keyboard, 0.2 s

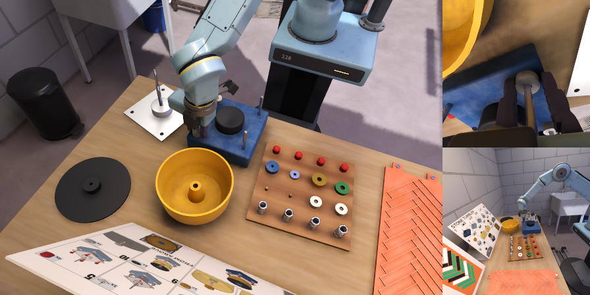R -30 541 429, 1 100 1, -83 0 56, 28. Base. Camera 605, 2 82 58, 100 -3 0

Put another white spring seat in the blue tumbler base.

> f1 z10
